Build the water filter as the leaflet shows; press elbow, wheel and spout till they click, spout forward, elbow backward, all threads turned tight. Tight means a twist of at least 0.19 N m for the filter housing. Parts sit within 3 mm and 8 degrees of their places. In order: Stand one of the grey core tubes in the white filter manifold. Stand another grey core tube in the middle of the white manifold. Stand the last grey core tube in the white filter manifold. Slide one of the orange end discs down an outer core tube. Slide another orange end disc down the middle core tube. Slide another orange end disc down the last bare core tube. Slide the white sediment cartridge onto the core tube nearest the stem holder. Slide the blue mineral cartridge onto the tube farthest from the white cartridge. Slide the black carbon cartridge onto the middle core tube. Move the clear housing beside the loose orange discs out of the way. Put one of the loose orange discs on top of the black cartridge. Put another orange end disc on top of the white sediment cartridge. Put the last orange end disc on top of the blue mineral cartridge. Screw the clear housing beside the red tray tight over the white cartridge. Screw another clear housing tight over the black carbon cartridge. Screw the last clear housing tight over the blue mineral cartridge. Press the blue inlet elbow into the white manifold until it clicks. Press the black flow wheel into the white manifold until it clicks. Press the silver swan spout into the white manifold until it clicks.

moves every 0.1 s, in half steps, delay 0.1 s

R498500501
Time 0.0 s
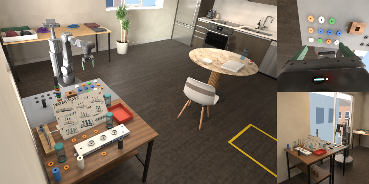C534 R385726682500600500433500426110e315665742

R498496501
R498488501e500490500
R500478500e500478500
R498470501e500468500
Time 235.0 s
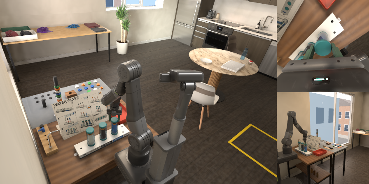C534 R474745503500600500599500488057e498610457

R501500497500616500500
R499500498500618500500
R499500498500618500500
R499500498501616502500
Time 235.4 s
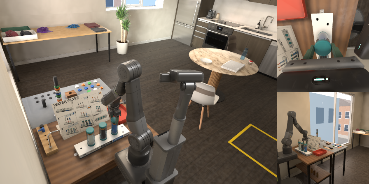C534 R474745502500600500555500416057e498610457

R499500498501616502500
R499500498501614502512
R499500498501594502500
R499500498501562502500
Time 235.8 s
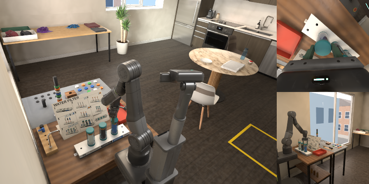C534 R474745502500600500474500403057e498610457

R499500498500510500500
R500500500500462500500
R500500500501420502500
R502498499501394502500
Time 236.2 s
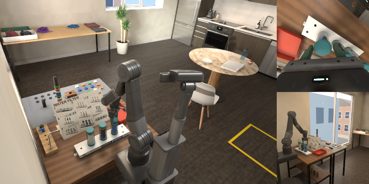C534 R474745502500600500478500403069e498610457

R502498499500384500500
R500500500500382500500
R500500500500380500500
R502500499500380500500
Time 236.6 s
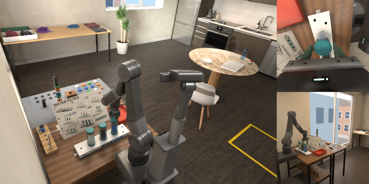C534 R474745502500600500560500420069e498610457

R502498499500382500500
R500500500500382500500
R500500500500382500500
R502500499500382500500
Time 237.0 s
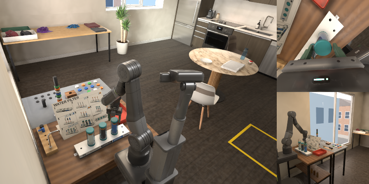C534 R474745502500600500600500496069e498610457

R502498499500382500500
R502498499500382500500
R499500498501382502500
R499500498501380502500
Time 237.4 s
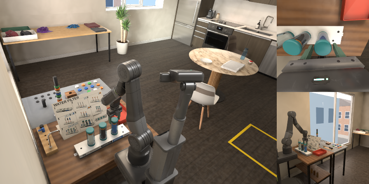C534 R474745502500600500567500574069e498610457

R502500499502380499500
R502498499502382499500
R500498500500382500500
R500500500500382500500
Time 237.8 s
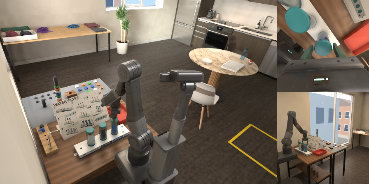C534 R474745502500600500484500599069e498610457

R502500499502382499500
R502500499502382499500
R502498499500382500500
R500500500500382500500
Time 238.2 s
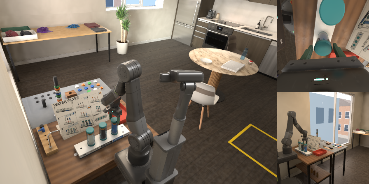C534 R474745502500600500414500550069e498610457

R500500500500382500500
R502500499500386500478
R502498499500406500500
R500498500500432500500
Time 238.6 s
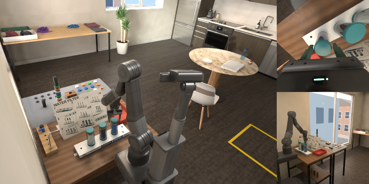C534 R474745502500600500405500468069e498610457

R500500500500462500500
hold
hold
hold
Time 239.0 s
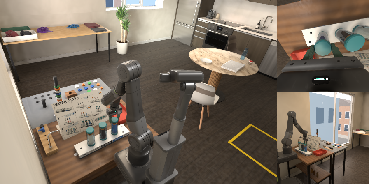C534 R474745503500600500415500447057e498610457

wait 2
R501500497500524500500
R501500497500550500500
R501500497500576500500
R501500497500596500500
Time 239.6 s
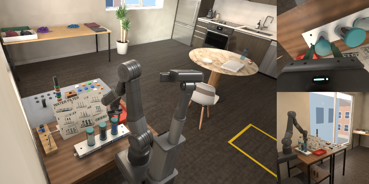C534 R474745503500600500405500469057e498610457

R501500497500606500500
R501500497500608500500
R501500497500608500500
R499500498500608500500
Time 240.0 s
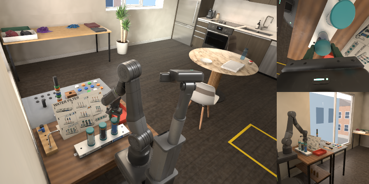C534 R474745503500600500410500544057e498610457

R499500498500608500500
R499500498501610502500
R499500498501610502500
R499500498500608500500
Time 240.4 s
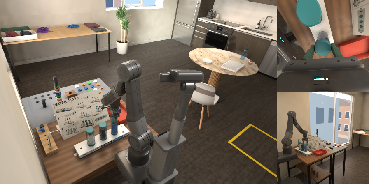C534 R474745502500600500470500595057e498610457

R499500498500608500500
R499500498501608502500
R499500498500608500500
R500500500500610500500
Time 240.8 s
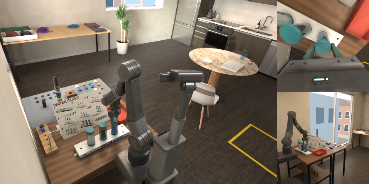C534 R474745502500600500547500588057e498610457

R500500500500610500500
R499500498500604500500
R499500498500584500500
R500500500500564500500
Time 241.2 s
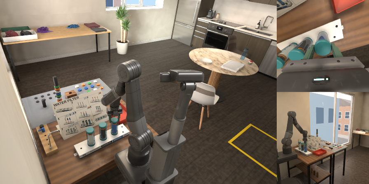C534 R474745502500600500596500529057e498610457

R500500500500552500500
R500500500500550500500
R500500500500552500500
R499500498500550500500
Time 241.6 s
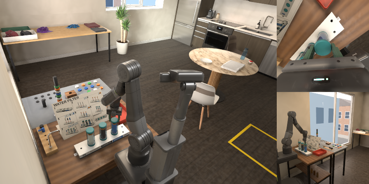C534 R474745502500600500600500490057e498610457

R500500500500540500500
R500500500500498500500
hold
hold
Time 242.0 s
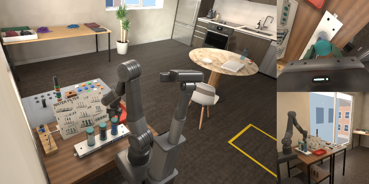C534 R474745503500600500597500477057e498610457

hold
hold
R499500498500530500500
R499500498500558500500
R500500500500548500500
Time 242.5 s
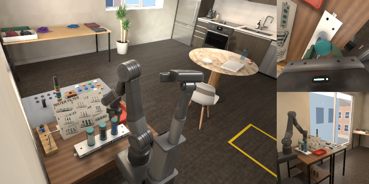C534 R474745502500600500594500465057e498610457

hold
hold
R499500498501510502500
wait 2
R500500500500508500515
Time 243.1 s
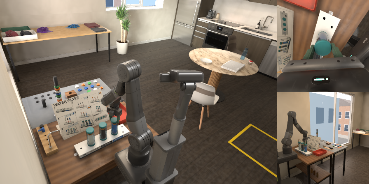C534 R474745502500600500588500453057e498610457

hold
hold
hold
R502496499
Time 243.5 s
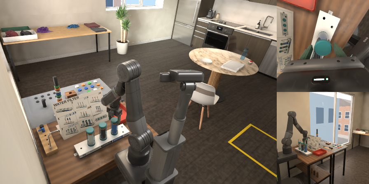C534 R474746503500600500587500451072e498610457

R501482497
R501466497
R502452499
R493444499500498500500
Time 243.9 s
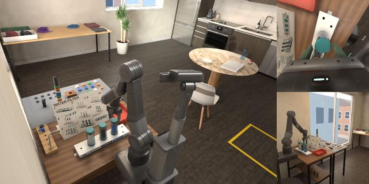C534 R474741502500600500587500450072e501609455

R445452497505484497500
R392466494509470495500
R362478494512464496500
R358484494513462495500
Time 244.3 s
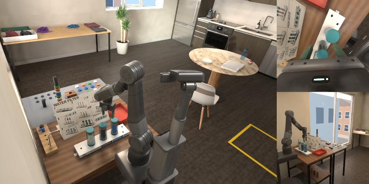C534 R458731502502600505593500463072e502608449

R357488492514460497500
R359492491513462498497
R365492495512464501500
R372494495512464501500
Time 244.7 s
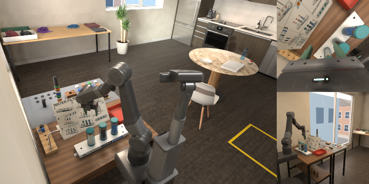C534 R428729500502599515600499491072e487612450

R374492495513466503500
R374492495513466503500
R374492495513466503500
R374492495512466505500
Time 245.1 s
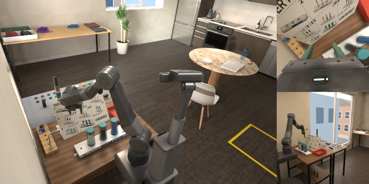C534 R400727499497597524599499516069e472618449

R376492494512464505500
R376492494512464505500
R373494493511466508500
R374498495511466508497
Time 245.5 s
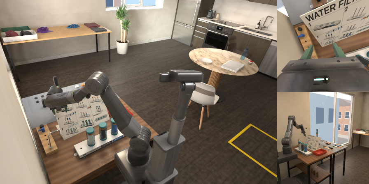C534 R372726497487595530591500541069e457627448

R376512494511466508497
R380530494511468508500
R391554493509470509497
R405578494506474508500
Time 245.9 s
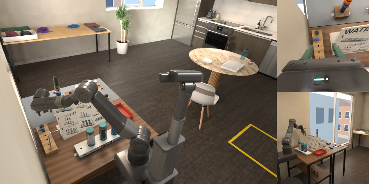C534 R346730496475591532579500561066e443640448

R429600498505480506500
R453612499504486504500
R477604498502492504500
R492586502
